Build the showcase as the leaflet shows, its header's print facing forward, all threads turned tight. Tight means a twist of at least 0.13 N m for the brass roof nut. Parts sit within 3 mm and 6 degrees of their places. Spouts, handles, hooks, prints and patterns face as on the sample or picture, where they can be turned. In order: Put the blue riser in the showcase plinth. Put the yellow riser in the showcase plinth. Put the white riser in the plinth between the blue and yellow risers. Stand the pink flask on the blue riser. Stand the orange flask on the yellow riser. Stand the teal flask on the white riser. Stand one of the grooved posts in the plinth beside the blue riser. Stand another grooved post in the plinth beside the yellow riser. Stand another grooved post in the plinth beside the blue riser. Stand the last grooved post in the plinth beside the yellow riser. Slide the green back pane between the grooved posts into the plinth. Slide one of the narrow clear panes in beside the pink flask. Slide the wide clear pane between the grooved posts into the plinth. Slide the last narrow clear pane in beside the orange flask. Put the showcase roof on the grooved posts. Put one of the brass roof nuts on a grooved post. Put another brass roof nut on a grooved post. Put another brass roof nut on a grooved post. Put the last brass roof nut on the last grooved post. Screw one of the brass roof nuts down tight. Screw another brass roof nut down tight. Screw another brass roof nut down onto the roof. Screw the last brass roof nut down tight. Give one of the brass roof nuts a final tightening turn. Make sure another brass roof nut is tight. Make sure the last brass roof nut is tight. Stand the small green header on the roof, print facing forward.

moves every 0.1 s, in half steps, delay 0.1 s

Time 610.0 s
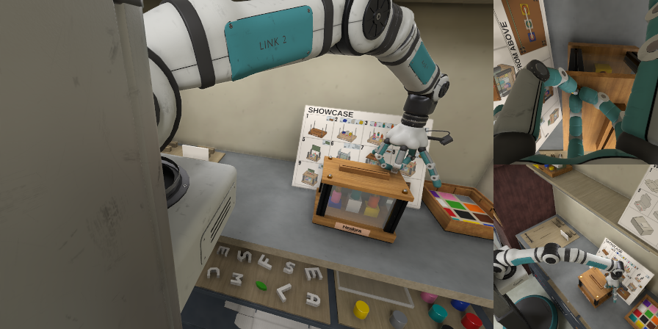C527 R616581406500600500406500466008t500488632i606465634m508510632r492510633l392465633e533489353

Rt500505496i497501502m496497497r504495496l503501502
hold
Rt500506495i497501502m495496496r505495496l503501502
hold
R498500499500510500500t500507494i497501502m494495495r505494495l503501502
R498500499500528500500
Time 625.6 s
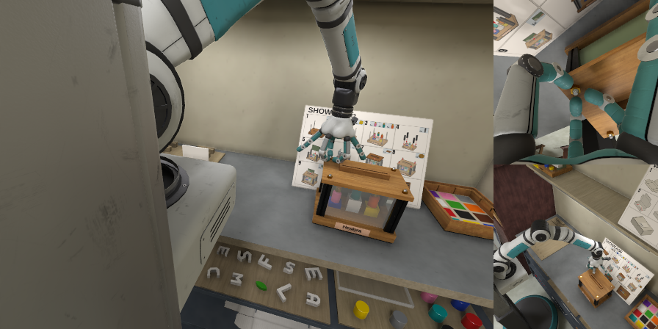C527 R571581421500600500475500403023t500481632i609465633m512516632r488516632l395466636e511463360

Rl496499497
R500496497t500498500m501502500r499501500l496499497
R500482497t500495500m502503500r498503500l496499497
R498468496500494500500t500496500l496499496
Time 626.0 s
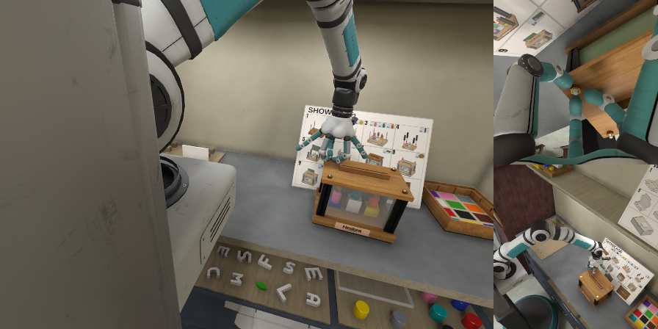C527 R571581421500600500476500403024t500480633i612464629m512516632r488516633l392465633e511463360

R489462485500466500500t500498500l496499496
R478462472500434500500l497499497
R474470464500416500500
R475480463500410500500
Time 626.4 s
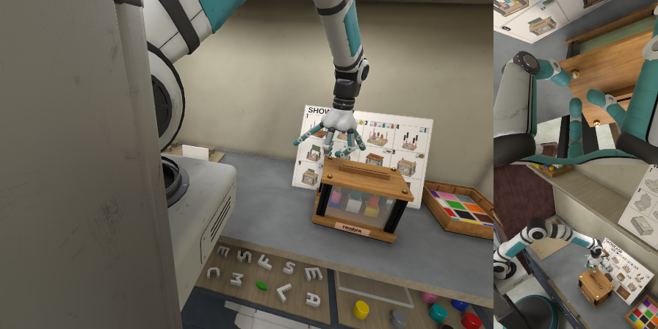C527 R569574418500600500501500400030t500476633i613464629m514519632r486519633l388464630e508457356

R476488461500408500500
R479492460500408500500
R483494458499408502500
R487496456499408502500
